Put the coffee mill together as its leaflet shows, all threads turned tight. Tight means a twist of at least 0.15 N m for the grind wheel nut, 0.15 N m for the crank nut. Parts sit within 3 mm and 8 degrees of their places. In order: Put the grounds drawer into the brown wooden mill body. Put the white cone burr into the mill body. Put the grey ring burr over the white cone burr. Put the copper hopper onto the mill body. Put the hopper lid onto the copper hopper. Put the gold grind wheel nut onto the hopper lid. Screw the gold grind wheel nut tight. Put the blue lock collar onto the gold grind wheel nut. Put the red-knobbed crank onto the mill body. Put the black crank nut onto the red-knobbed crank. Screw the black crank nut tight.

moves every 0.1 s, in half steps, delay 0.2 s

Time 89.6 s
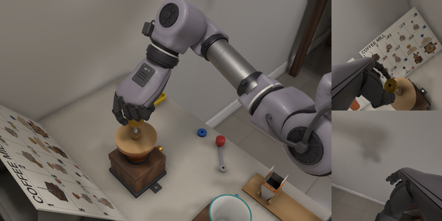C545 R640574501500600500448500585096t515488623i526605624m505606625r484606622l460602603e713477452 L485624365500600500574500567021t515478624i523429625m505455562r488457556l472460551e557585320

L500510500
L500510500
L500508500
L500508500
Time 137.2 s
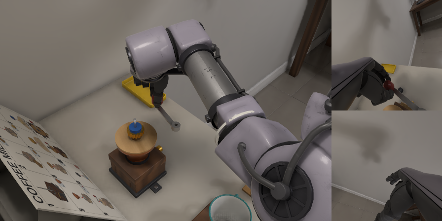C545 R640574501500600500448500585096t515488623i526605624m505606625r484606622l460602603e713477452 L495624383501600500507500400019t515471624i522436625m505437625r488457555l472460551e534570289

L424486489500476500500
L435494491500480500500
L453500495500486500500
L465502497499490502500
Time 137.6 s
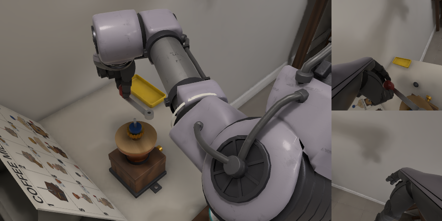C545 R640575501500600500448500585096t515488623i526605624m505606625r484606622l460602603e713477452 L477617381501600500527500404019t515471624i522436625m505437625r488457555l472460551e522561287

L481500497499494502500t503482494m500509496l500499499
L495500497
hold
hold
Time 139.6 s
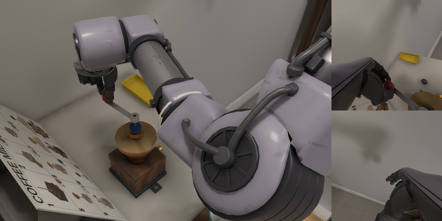C545 R640575501500600500448500585096t515488623i526605624m505606625r484606622l460602603e713477452 L469620379500600499535499406019t515471624i522436625m505438625r488457555l472459550e521562289

L502506501
L500508500
L500510500
L502510501
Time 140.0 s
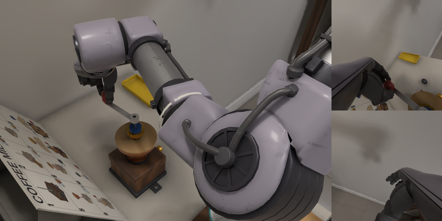C545 R640575501500600500448500585096t515488623i526605624m505606625r484606622l460602603e713477452 L468621380500600499535499406019t515471624i522436625m505438625r488457555l472459550e521563290

L502510501
L500510500
L500510500
L500508500
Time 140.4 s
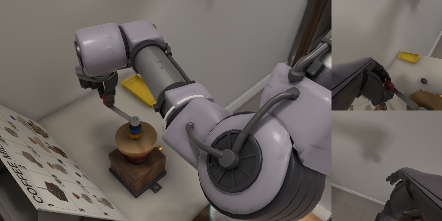C545 R640574501500600500448500585096t515488623i526605624m505606625r484606622l460602603e713477452 L469623380500600499535499406019t515471624i522436625m505438625r488457555l472459550e522564291

L500506500
L500504500500498500500
L500504500
L500504500
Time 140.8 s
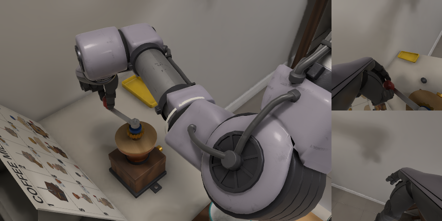C545 R640575501500600500448500585096t515488623i526605624m505606625r484606622l460602603e713477452 L469625380500600499535499406019t515471624i522436625m505438625r488457555l472459550e523565292

hold
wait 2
L500498500t501491498i500505499m500504499
Lt500499500i500501500m500501500
Lt500501500i500499500m500499500
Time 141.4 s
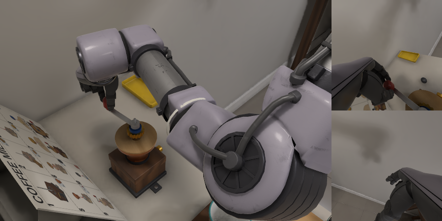C545 R640575501500600500448500585096t515488623i526605624m505606625r484606622l460602603e713477452 L469625380500600499535499406019t515471624i522436625m505438625r488457555l472459550e524566292

hold
Lt500500499i500499500m500499500
Lt500501500i500499500m500499500
Lt500504500i501495500m500495500r500500501
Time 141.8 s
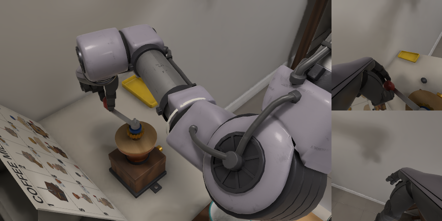C545 R640574501500600500448500585096t515488623i526605624m505606625r484606622l460602603e713477452 L469625380500600499535499406023t515473624i522434626m505436625r488457555l472459550e524566292

Lt500508500i501492499m500490499r500502505l500501504
Li501493500m500490500r500503506
Lt500504500m500494500r500502507l500501504
L502496501t500500501i500500501m500500501r500501505l500501504
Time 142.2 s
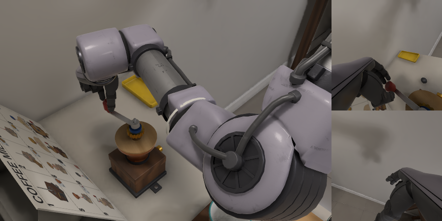C545 R640574501500600500448500585096t515488623i526605624m505606625r484606622l460602603e713477452 L469625380500600499535499406032t515477624i523430625m505431625r488458557l472460551e524566292

L510484507500498500500i500501500m500502500r500500504l500501504
L519474515500494500500t500499500l500501503
L540492528500484500500l500501502
L556518539500472500500
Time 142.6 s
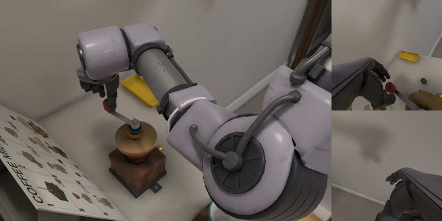C545 R640575501500600500448500585096t515488623i526605624m505606625r484606622l460602603e713477452 L469623380500600499536499407039t515480625i523426626m505426626r489460565l473461557e524566292

L564540545500464500500
L558552544502462501500
L545568535502464501500
L533584524499464502500
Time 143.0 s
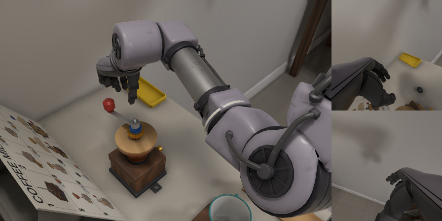C545 R640575501500600500448500585096t515488623i526605624m505606625r484606622l460602603e712477452 L480626388501600500553499415038t515480624i523427625m505427625r489460566l473462559e539577301

L525596518499464502500
L520598513499464502500
L515592510499466502500
L513586509502470501500
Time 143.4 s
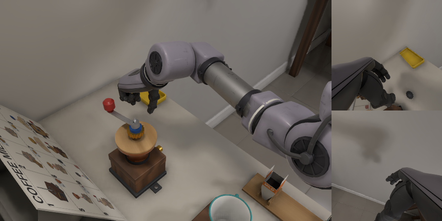C545 R640574501500600500448500585096t515488623i526605624m505606625r484606622l460602603e712477452 L488643394501600500574500433038t515480624i523427625m505427625r489460566l473462559e558585316

L510570507502476501500
L507554504499482502500
L503526504499490502500
L502510501
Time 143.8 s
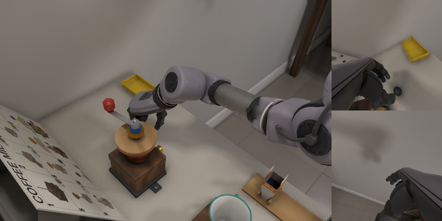C545 R640575501500600500448500585096t515488623i526605624m505606625r484606622l460602603e712477452 L491662396500600500587500451038t515480624i523427625m505427625r489460566l473462559e563586326

hold
hold
L498512499t500499500i500502500m500502500
L498522499i500501500m500501500
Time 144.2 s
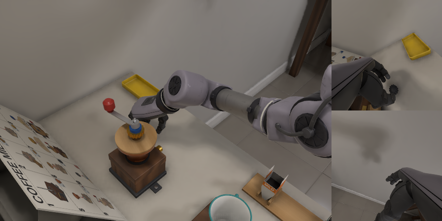C545 R640575501500600500448500585096t515488623i526605624m505606625r484606622l460602603e713477452 L491665396500600500590500455038t515480624i523427625m505427625r489460566l473462559e563586329

L500526500501498498500t500495499i500503499m500502499
L500526500t500499500i500502500m500501500
L500522500500500500500t500497500i500504500m500504500
L500514500t500497501
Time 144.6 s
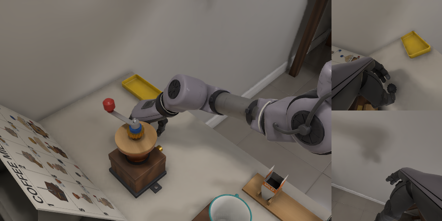C545 R640574501500600500448500585096t515488623i526605624m505606625r484606622l460602603e713477452 L491670396500600500590500456033t515477624i523429625m505429625r489460566l473462559e561586331

L501508498i500505500m500505500
Lt500496500i500504500m500504500
Lt500495500i500504500m500504500
Lt500495500i500505500m500505500
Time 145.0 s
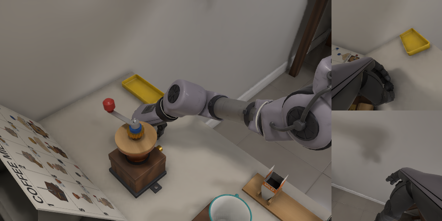C545 R640574501500600500448500585096t515488623i526605624m505606625r484606622l460602603e713477452 L491673396500600500590500456027t515475625i522433625m505433625r489460566l473462559e560586332

Lt500500499
Lt500496499i500501500m500501500
Lt501488497i500503498m500502498r500500498l500500499
Lt502481495i500506497m500505497r500500497l500500497
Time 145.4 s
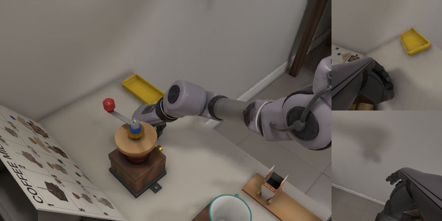C545 R640574501500600500448500585096t515488623i526605624m505606625r484606622l460602603e713477452 L491673396500600500590500456021t515473625i522437626m505437626r489460566l473462559e560586332

L500496500t502482495i499508498m500507497r500500497
L498472499i499509498m500508497r500500497l500500498
L499444497500496500500r500500497l500500498
L497422492500478500500r500500497l500500498
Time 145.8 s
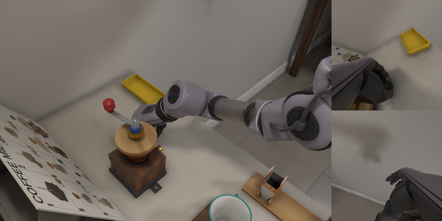C545 R640574501500600500448500585096t515488623i526605624m505606625r484606622l460602603e713477452 L491672396500600500590500456018t515469624i522436625m505436625r489460563l473462557e561586332

L498406487500460500500i499509497r500499497l500500498
L496398486500454500500
L497396485500454500500r500499498l500499498
L497396485498454499500
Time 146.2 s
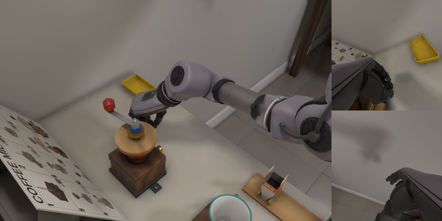C545 R640575501500600500448500585096t515488623i526605624m505606625r484606622l460602603e713477452 L491656394500600501595500470018t515470624i522437625m505437625r489460559l473462554e565586327

L495400484498454499500r500499498l500499498
L492402476498452499500
L489410460497450501500
L484438440497452501500t502484495r500499499l500499499
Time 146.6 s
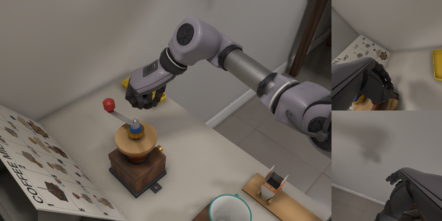C545 R640574501500600500448500585096t515488623i526605624m505606625r484606622l460602603e713477452 L490634391500600501600500504018t515470624i522437625m505437625r488458557l473461552e568586328

L481470424498456499500
L481488424498462499500
L483496437498470499500
L488500451500478500500
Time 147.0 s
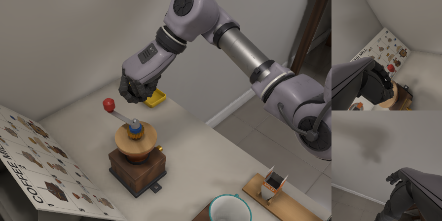C545 R640574501500600500448500585096t515488623i526605624m505606625r484606622l460602603e713477452 L487620378500600501592500539018t515470624i522437625m505437625r488457555l472460551e563586326

L490500463499484502500
L494500481
hold
L500500500498500499500
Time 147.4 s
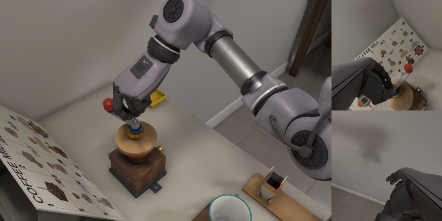C545 R640575501500600500448500585096t515488623i526605624m505606625r484606622l460602603e713477452 L484620366499600501583500555018t515470624i522437625m505437625r488457555l472460551e557585317

hold
L500500500
L500502500
L501504503
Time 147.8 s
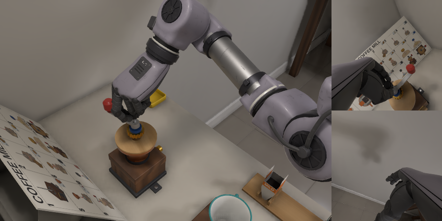C545 R640574501500600500448500585096t515488623i526605624m505606625r484606622l460602603e713477452 L484620366500600500583500555018t515470624i522437625m505437625r488457555l472460551e557585318

L501506503
L499508502
L500510500
L500510500
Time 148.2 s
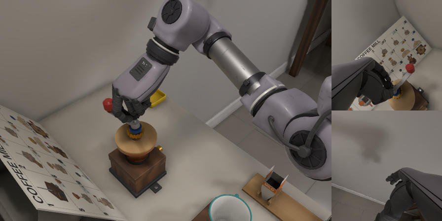C545 R640574501500600500448500585096t515488623i526605624m505606625r484606622l460602603e713477452 L485621367500600500583500555018t515470624i522437625m505437625r488457555l472460551e557585318

L500510500
L500508500
L500506500
hold
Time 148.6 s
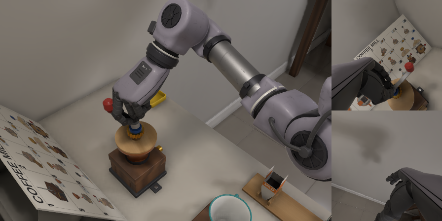C545 R640575501500600500448500585096t515488623i526605624m505606625r484606622l460602603e713477452 L484623367500600500583500555018t515470624i522437625m505437625r488457555l472460551e557585318

L500502500
L499502502
L499502502
L499502502
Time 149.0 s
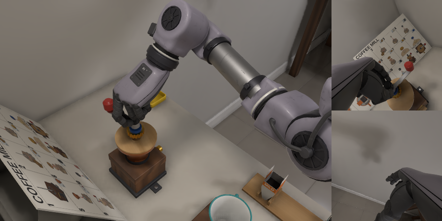C545 R640575501500600500448500585096t515488623i526605624m505606625r484606622l460602603e713477452 L485624366500600500583500555018t515470624i522437625m505437625r488457555l472460551e558585318

L499500502
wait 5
L499500502501524498500
L499500502501552498500
L499500502500576500500
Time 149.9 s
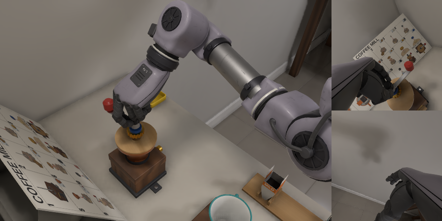C545 R640575501500600500448500585096t515488623i526605624m505606625r484606622l460602603e713477452 L485624366500600500583500555018t515470624i522437625m505437625r488457555l472460551e558585318

L501500503500594500500
L502500501500602500500
L500500500500602500500
L500500500501602498500
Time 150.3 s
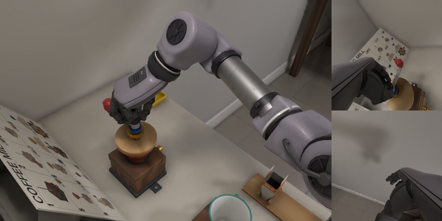C545 R640575501500600500448500585096t515488623i526605624m505606625r484606622l460602603e713477452 L485624366501600499600500505018t514470624i522437625m505437625r488457555l472460551e558582302

L500500500503600499500
L500500500503600499500
L502500501501598498500
L500498500499596497500t504483495
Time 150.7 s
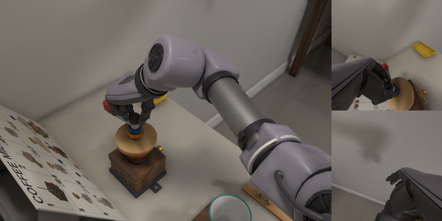C545 R640575501500600500448500585096t515488623i526605624m505606625r484606622l460602603e713477452 L485624366499600498574499433018t515471624i522438625m505437625r488457555l472460551e542567279

L500500500499590497500
L498500499499588497500
L498500499499590497500
L500500500499590497500t501483495m500505498
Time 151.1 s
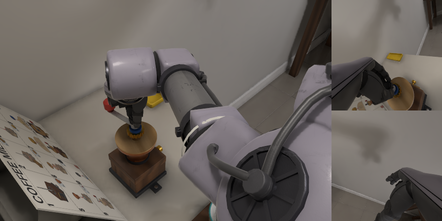C545 R640575501500600500448500585096t515488623i526605624m505606625r484606622l460602603e713477452 L485624366498600498512499401018t516471624i522438625m505438624r488457555l472460551e521549273

L500498500499596497500
L500500500499604497500
L500500500499604497500
L499498502498596499500t499484495
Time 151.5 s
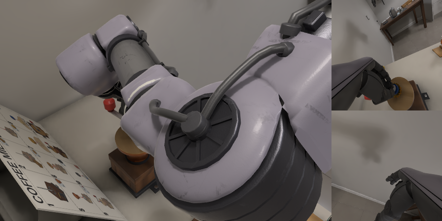C545 R640575501500600500448500585096t515488623i526605624m505606625r484606622l460602603e712477452 L485624366498600499446498416018t517470624i522437625m505438624r488457555l472460551e512550283

L499498502496584498500
L499500502496568498500t499491498i500505499m500503499
L499498502496550500500t501499500i500501500m500501500
L499498502497518501500t501501500i500499500m500499500
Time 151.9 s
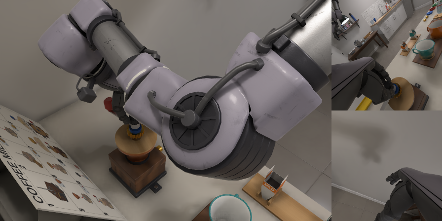C545 R640575501500600500448500585096t515488623i526605624m505606625r484606622l460602603e712477452 L485624366499600501404499472018t516470624i522437625m505438625r488457555l472460551e514563304

L500500500497476501500
L501500498497440501500t499500500m500499500
L501500498500414500500t500501500i500499500m500499500
L501500498500396500500t500504500i500496500m500496500
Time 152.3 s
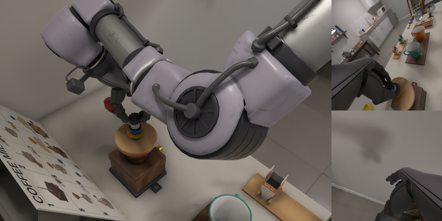C545 R640574501500600500448500585096t515488623i526605624m505606625r484606622l460602603e713477452 L485624366499600501401499484022t518472625i522435626m505436625r488457555l472460551e515565308

L501502498500390500500t499505499i501495499m500495500r500502504l500501504
L502502501502394501500t498503500i500497500r500503506l501502505
L502500501503404499500m500498500r500503507l500502506
L502500501503406499500m500499500r500501506l500501505
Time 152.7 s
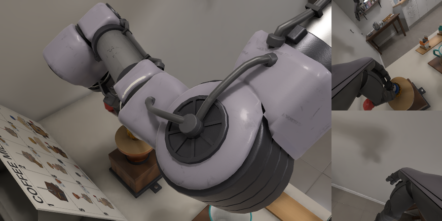C545 R640575501500600500448500585096t515488623i526605624m505606625r484606622l460602603e713477452 L484624366498600498437498423029t517476625i522431625m505433625r488458556l472461552e512553287

L504502502502408501500t500499500r500500504
L504500502504410502500r500499503
L504500502504406502500
L500500500501398503500r500500501
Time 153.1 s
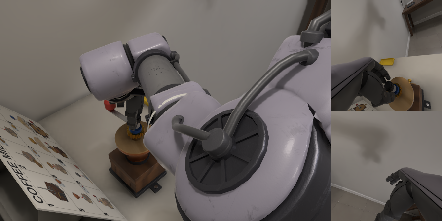C545 R640575501500600500448500585096t515488623i526605624m505606625r484606622l460602603e713477452 L485624366500600498502498400031t515477625i523430626m505431625r489460564l473462559e518547275

L499502502499392502500
L499500502501390503500
L497500501498390504500
L498502499498390504500
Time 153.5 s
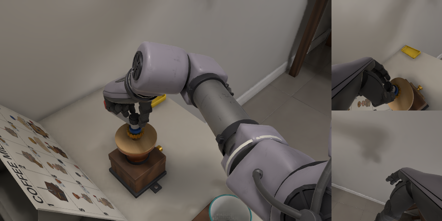C545 R640575501500600500448500585096t515488623i526605624m505606625r484606622l460602603e713477452 L485624366501600499569499428031t515476625i523430626m505431625r489460566l473462559e539565277

L499500502499392502500
L500500500497388501500t500499500i500501500
L500498500497398501500t500495500i500504500m500503501
L500498500497410501500t500494500i499506500m500504501
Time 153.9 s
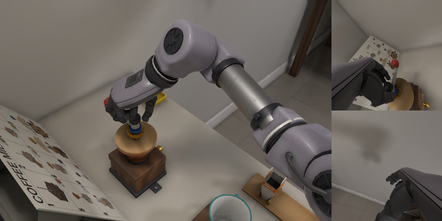C545 R640575501500600500448500585096t515488623i526605624m505606625r484606622l460602603e713477452 L485624367501600501600499501031t515476625i523430626m505431625r489460566l473462559e557581300

L501500498497430501500t500495500i499506500m500505500
L500500500497450501500t500495500i499506500m500506500
L501500498497470501500t500500499m500501500
Lt501493498i500503499m500504498r500500499
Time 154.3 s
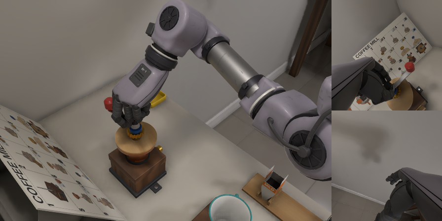C545 R640574501500600500448500585096t515488623i526605624m505606625r484606622l460602603e713477452 L484624367500600501579499561022t515471625i522436626m505434626r489460566l473462559e557585319

L503502499t502486496i500505498m500507497r500500497l500500498
Lt502482495i499508497m500509496
Lr500500497l500500497
L502500501498516499500t502483495i499509497m500509496r500500497
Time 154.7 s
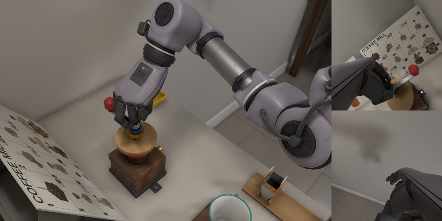C545 R640575501500600500448500585096t515488623i526605624m505606625r484606622l460602603e713477452 L484624367500600500570500571019t515470624i522437626m505435626r489460565l473462559e555585323

L502500501500540500500r500500497l500500498
L502500501500568500500r500500497l500500498
L503500499500594500500
L503500499500604500500m500509497r500499497l500499498
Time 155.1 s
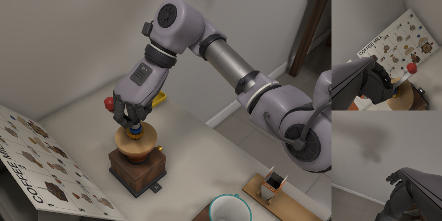C545 R640574501500600500448500585096t515488623i526605624m505606625r484606622l460602603e713477452 L484624367500600500580500561018t515469624i522437625m505436625r489460561l473462555e557586320

L503500499502606501500
L503500499502608501500
L503500499502610501500t501483495r500499499l500499498
L503500499501608498500
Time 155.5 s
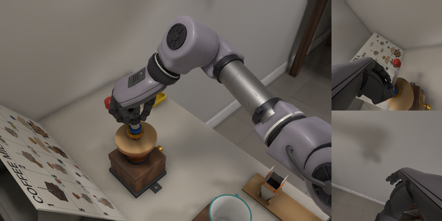C545 R640574501500600500448500585096t515488623i526605624m505606625r484606622l460602603e713477452 L485624367500600499600500491018t516470624i522438625m505436625r488459557l473462553e557581298

L503500499501610498500
L503500499503604499500r500499499l500499499
L501500498503594499500
L501500498501590498500
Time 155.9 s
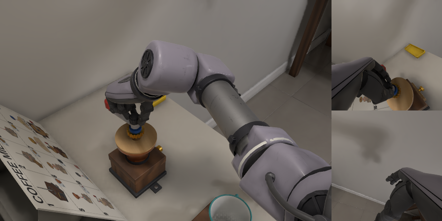C545 R640575501500600500448500585096t515488623i526605624m505606625r484606622l460602603e713477452 L485624366499600499560500420018t515470624i522438625m505436625r488458557l472461551e537563276

L499500497499588497500
L498500499499586497500
L498500499499592497500
L498500499501602498500
